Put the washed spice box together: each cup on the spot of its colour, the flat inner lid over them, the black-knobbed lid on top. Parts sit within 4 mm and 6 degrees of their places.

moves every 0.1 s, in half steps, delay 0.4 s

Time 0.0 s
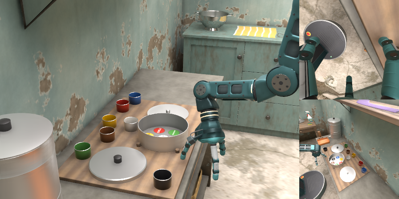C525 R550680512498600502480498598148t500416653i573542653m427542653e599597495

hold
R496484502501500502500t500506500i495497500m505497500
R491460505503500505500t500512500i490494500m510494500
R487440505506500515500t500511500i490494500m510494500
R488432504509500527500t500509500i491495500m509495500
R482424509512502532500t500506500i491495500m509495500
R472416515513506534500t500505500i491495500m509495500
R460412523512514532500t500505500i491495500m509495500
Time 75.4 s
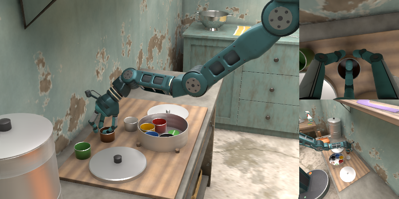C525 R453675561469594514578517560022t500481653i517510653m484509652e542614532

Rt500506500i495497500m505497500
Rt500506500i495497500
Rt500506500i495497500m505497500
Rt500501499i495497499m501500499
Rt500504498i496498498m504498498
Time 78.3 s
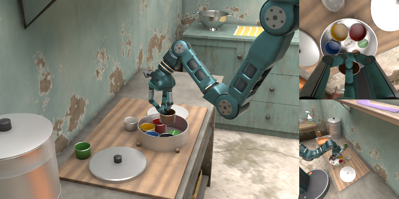C525 R517655560501600496599500516000t500495651i504502650m491505652e573633526

hold
R504520498500500503500
R507542498502500504500
R508556497502500504500t499521486m533482472
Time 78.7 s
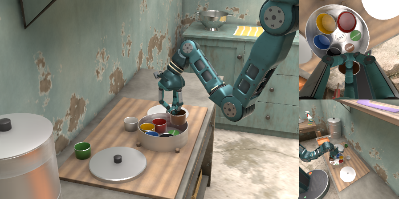C525 R522655560504600495599497513000t500495651i504502650m491505652e575634525

R504558498502500504500t499521486m533483472
R501558499t499521486m533483472
R500556500t499521486m533483472
R500546500t499521486m533483472
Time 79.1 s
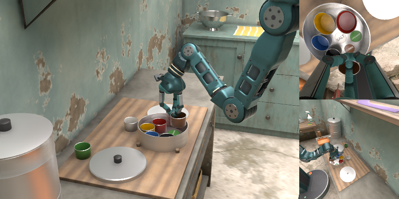C525 R523661560502600495599498513000t500495651i504502650m491505652e578636522

R500532500t499521487m534483472
R501516499t499520487m534483472
Rt499520487m534483472
Rt499521486m534483472
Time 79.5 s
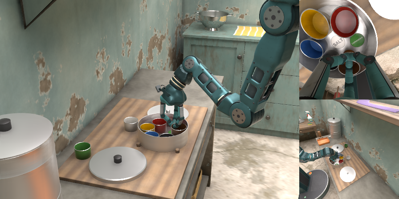C525 R523674560501600496599500513000t500495651i504502650m491505652e582637518

Rt499521486m534483472
Rt499516490i478488482m527487480
Rt500506497i492496495m510495495
Rt500499500i501500500m499500500
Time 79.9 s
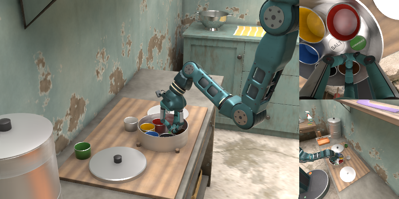C525 R523675560501600496599500513000t500495651i504502650m491505652e582637517

Rt500499500i501501500
Rt500498500i502501500m499500500
Rt500498499i502501499m499500499
Rt500494499i504503500m496502499
Rt500493500i506503501m495503499
Rt500494501i506503502m496502500
Rt500496501m499500501
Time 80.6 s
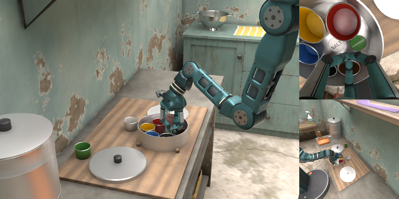C525 R523676560501600496599500513003t500492652i507504650m488507653e583637517

Ri503502501m502499501
R499490501
R497478500
R493458496501496501500
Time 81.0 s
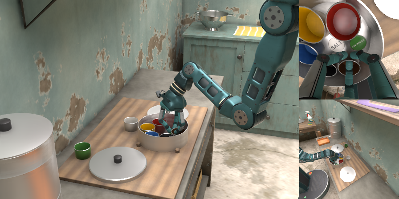C525 R523676560501600496599500513015t500485652i512507651m484509652e583637517

R484444491504492501500
R465446482507486501500
R445460474508484500500
R426480462511480500500
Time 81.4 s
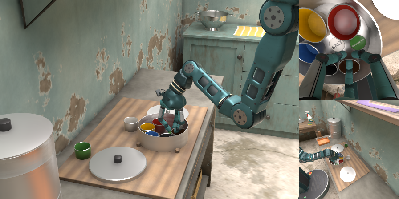C525 R523673560501600496599500513016t500484652i514508652m486508653e581637518

R412494454513478501500
R404502450513478501500
R404502450513478501500
R406502452513478501500
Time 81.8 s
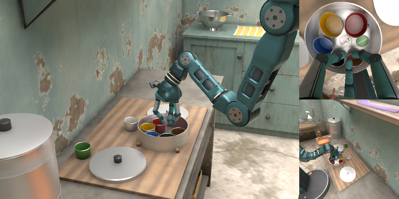C525 R515663556500600502597499523016t500484652i514508652m486508653e575635520

R406502452511476502500
R405502453511476502500
R407502453511478502500
R406502452513478501500
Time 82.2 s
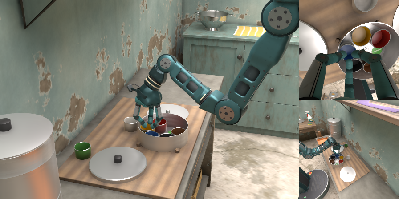C525 R495663546500599511592496538016t500484652i514508652m486508653e564632519

R407502453513478501500
R406502452511476502500
R407502453511476502500
R409504454511478502500
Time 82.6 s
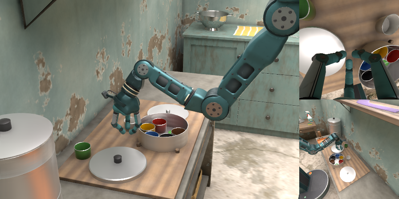C525 R473664535497598521584491554016t500484652i514508652m486508653e551626516

R415506457511480502500
R433514466509482502500
R452518475507486501500
R477516490
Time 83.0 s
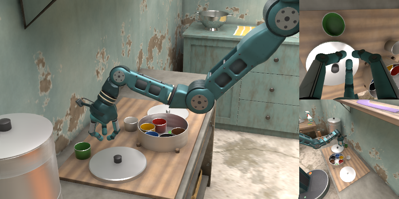C525 R456664526493596527575487565016t500484652i514508652m486508653e536615512

hold
R501502501499498501500
hold
hold
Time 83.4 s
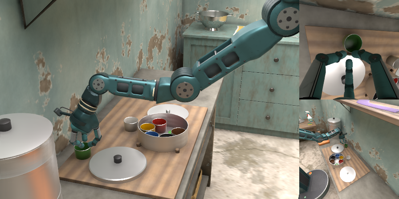C525 R443667520490594533567482572016t500484652i514508652m486508653e527605509

R499518504500502500500t500497500i503501500m497502500
R498534509
R499540510
R499534507
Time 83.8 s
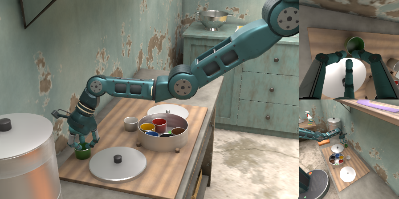C525 R443667520489594532567483572016t500484652i514508652m486508653e527606509

R500522503
R500508500
hold
hold
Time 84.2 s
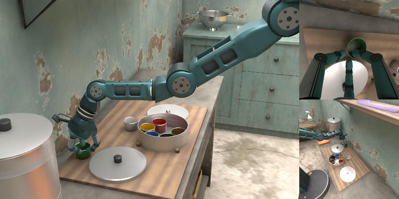C525 R443675522489594533568483572022t500481652i517510652m483510653e525603510

Rt500502500i498499500m503498500
Rt500504500i496498500m505497500
Rt500504500
Rt500504500i496498500m505497499
Rt500504500i496498500m505497499
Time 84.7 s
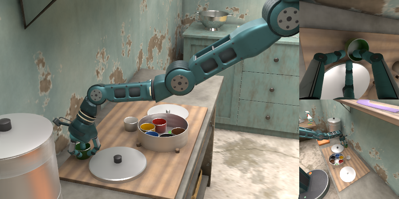C525 R443676522489594532568483572022t500481652i517510652m483510653e525602510

Rt500504500i496498500m505497500
Rt500504500i496498500
Rt500504500i496497500m504498500
Rt500505500i500500499m500500499
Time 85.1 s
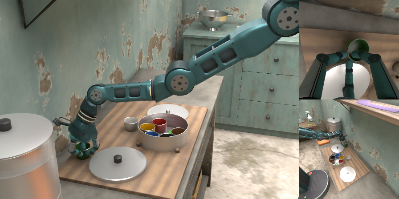C525 R443676522489594532568483572011t500486652i513507652m489507652e525603510

Rt500508495i487492492m513493492
Rt500517489i475485481m524486481
Rt500523483i466481471m532482472
R500496500t500517488i474485479m525486480
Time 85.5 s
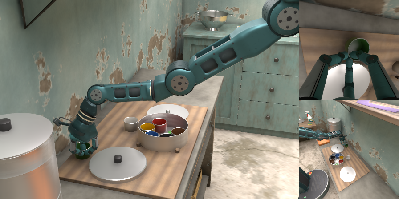C525 R443675522489594532568483572004t500490653i511506654m492505653e525603510

R500476500500504500500t500514491i477487483m522488483
R503454503499508501500
R517438511496518502500
R538434521493526502500t500515491i475486482m523487482
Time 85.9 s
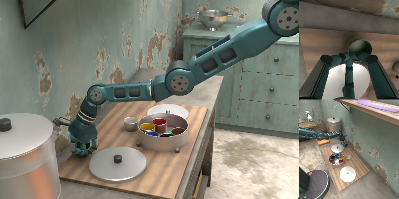C525 R443676522489594532568483572000t500493651i509505652m495503651e525603510

R564446534492532500500t500518488i473485478m526485478
R583462546492536500500t500520487i470483475m529484475
R593476553490538502500t500521486i469482473m530483473
R594482554490540502500
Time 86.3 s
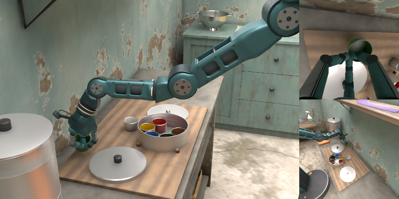C525 R445666523491595531574485566000t500493650i509505652m495503651e530609510

R594486554492540500500
R596484555492540500500
R597484554492538500500
R597484554490538502500
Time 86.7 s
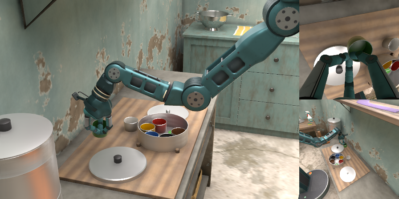C525 R462658532496596526588491546000t500493650i508505652m495503651e543621514

R596484555490538502500
R596484555492540500500
R596484555492540500500
R594486554492538500500
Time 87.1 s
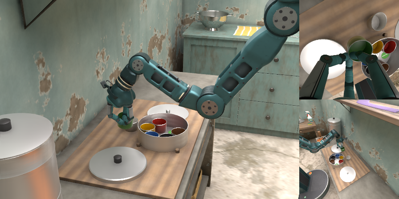C525 R482655543501598520598495521000t500493650i508505652m495503651e556629517

R591492551492536500500
R584500547492534500500
R561516534494528500500
R535530521494520500500
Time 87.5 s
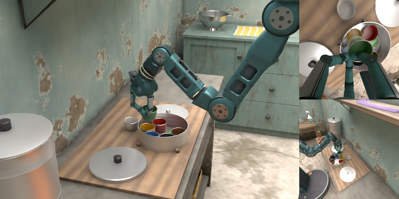C525 R502652554504599512600497493000t500493650i508505652m495503651e566632520

R514526508497512500500t500516490i474486480m524486480
R504510504t500513492i476488483m521488484
R500500500501500499500i476488483
Ri476488483m522488483
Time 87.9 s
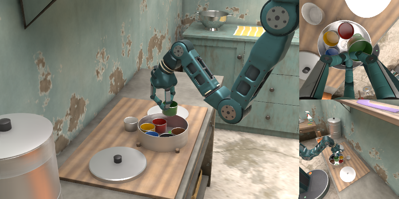C525 R517653562504600505596497472000t500493650i508505652m495503651e573635521

Ri476488483
R499502501t500515491i476488483
R500520503498500496500i476488483
R502538504498500493500i476488483
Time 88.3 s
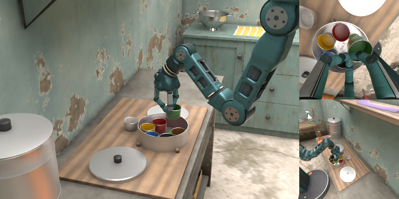C525 R518655562505600504595497469000t500493651i509505652m495503651e574635520

R503552503497500492500i476488483
R501554501497500494500i477488484
R501556501i477488484
R500554500i477488484
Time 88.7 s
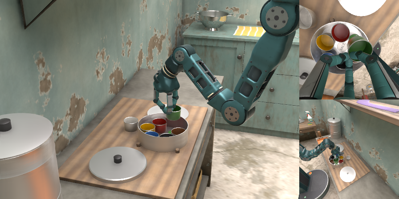C525 R518659563508600504595494469000t500493651i509505652m495503651e575635520

R500542500i477488484m522488483
R500530500i477488484m522488483
R500516500i477488484m522488483
Ri477488484m522488483
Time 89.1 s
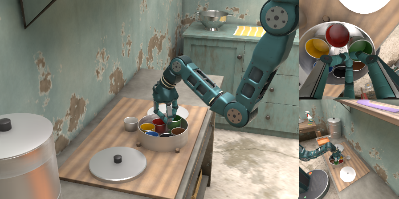C525 R519671563510599502595491469000t500493651i509505652m495503651e577636518

Rt500516490i476487482m524487481
Rt500515491i477488484m523488483
Rt500511494i482491489m518490488
Rt500504498i494497497m506497496
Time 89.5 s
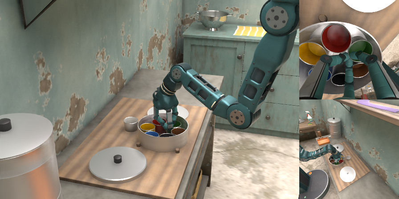C525 R519675563510599502595491469000t500492651i509505652m495503651e578636517

Rt500499500i501500500m499500500
Rt500499500
Rt500498500i501501500m499501500
Rt500498499i501501499m498501499
Ri502501499m498501499
Rt500499500m498501500
R500498500
R500490500t500498501i500500501m497502501
R499478501t500497501i500500501m496502501
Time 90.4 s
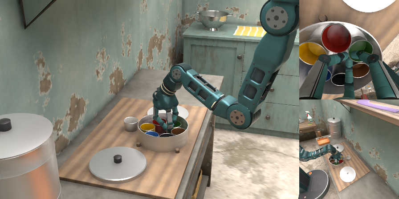C525 R519675563510599502595491469006t500489650i512507652m492505651e578637517

R486460506t500497501i500500501
R469450513500498503500
R440454524499494504500t500498501
R417466535497492506500
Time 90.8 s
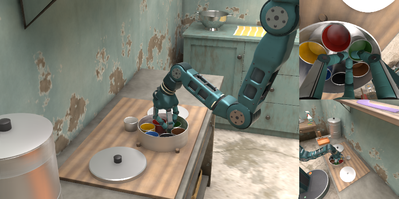C525 R518672563510599502595491469011t500487651i513507652m488507652e578636517

R401476542497492506500
R394482544498492509500
R398488543498492509500
R407496537498492509500
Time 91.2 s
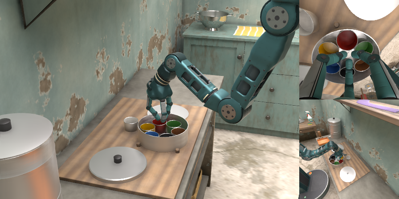C525 R505663569507600501596494473013t500485652i513507653m487507652e568632525

R433516528499494507500
R460532517500496506500
R483526509502498504500
R496510502
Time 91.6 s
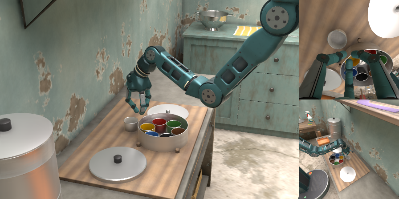C525 R487662576503600500597497478013t500485653i513507653m487507652e553622535

hold
hold
R500508500t500497500i503502500m497502501
R499516499t500492500i508504500m492504501
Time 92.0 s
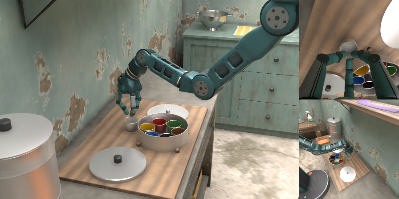C525 R481666578501600500598499480013t500485653i513507653m487507652e551619536

R499524499t500487500i512507500m488507500
R499524499t500484500i515509500m485508500
R500524500t500483500i516509500m484509500
R500522500t500486500i513508500m487508500
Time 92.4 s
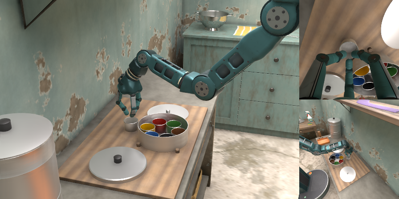C525 R481667578500600500598500480019t500482653i515509653m485509653e551620536

R500520500
R500514500
R500508500
hold
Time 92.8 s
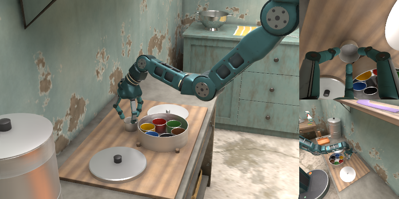C525 R481673578500600500598500480062t500460653i534520653m466520653e551620536

hold
hold
Rt500505500i495497500m504497500
hold
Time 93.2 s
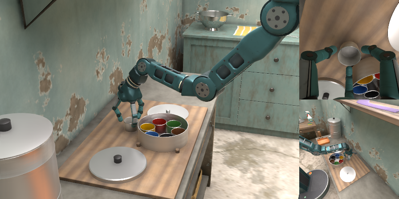C525 R481674578500600500598500480068t500458653i536521653m464521653e551620536

Rt500505500m504497500
Rt500506500i495497500m504497500
Ri495497500m504497500
Rt500501500i499499500m501499500
Rt500505498i494496498m507496498
Rt500509497i488493496m512493496
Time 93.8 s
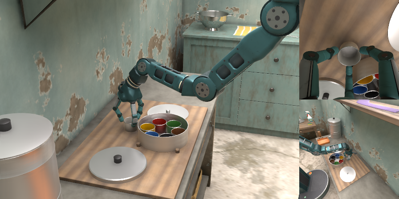C525 R481674578500600500598500480057t500464653i532518653m468519653e551620536

Rt500512496i485491494m515491494
hold
R500488500501498501500i486492495m514492495
R501468499501496501500
R501442499500492500500
R501420501497486500500
R507412498499482501500
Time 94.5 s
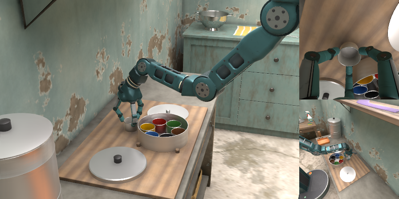C525 R481674578500600500598500480053t500465652i530517652m469518652e552620535

R518420489500480500500
R536444476500480500500
R554470465499480499500
R572494454499480499500
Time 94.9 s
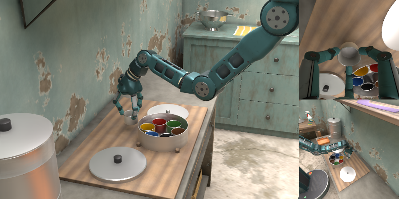C525 R481661578499600500599501487053t500465652i530517652m469518652e551619537

R583506448499478499500
R587514447500478500500
R586516448500478500500
R574516454499480499500
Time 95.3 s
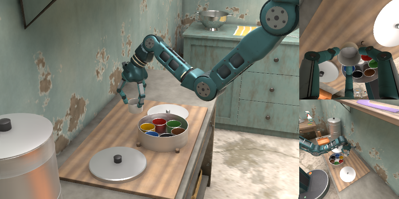C525 R490651573499600500600501501053t500465652i530517652m469518652e556623535

R559514462499484499500
R539510476499490499500
hold
hold
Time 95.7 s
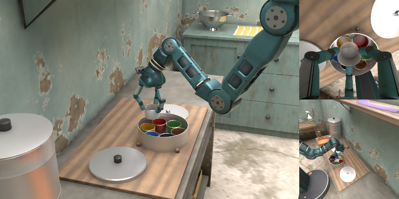C525 R507654562498600501599502517053t500465652i530517652m469518652e569632527

hold
R500500500
R500502500
R497516497500500497500
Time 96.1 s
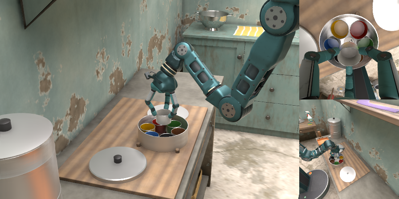C525 R514655558499600500597501523053t500465652i530517652m469518652e573634524

R494534497
R497546497
R499548499
R500548500
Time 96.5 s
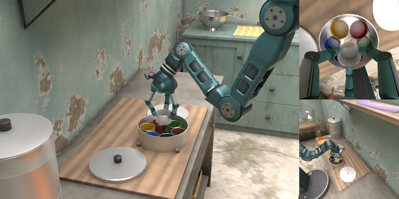C525 R514657558499600500597501523053t500465652i530517652m469518652e573634524

R500546500
R500538500
R500524500
R500512500
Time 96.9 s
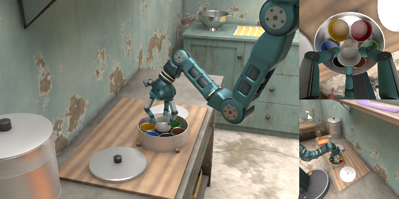C525 R513666557500600500597500523053t500465652i530517652m469518652e575635521

hold
hold
hold
Rt500505499i493496498m507496498
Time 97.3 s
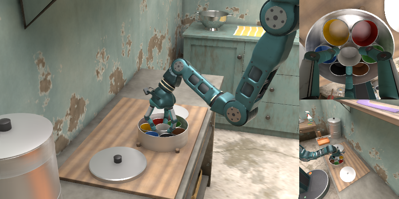C525 R513672557500600500597500523053t500465652i530517652m469518652e577636520

Rt500499500i499500500m501500500
Ri501500500m499500500
Rt500499500i501501500m499501500
Rt500499500i501501500m499501500
hold
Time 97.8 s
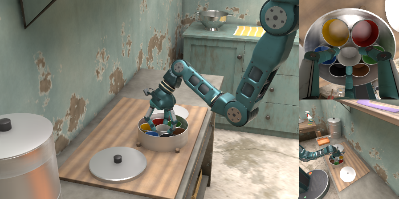C525 R513672557500600500597500523054t500465652i530518652m469518652e577636520

R500490500t500499500
R500470500
R500452500t500499500i501501500
R500438503
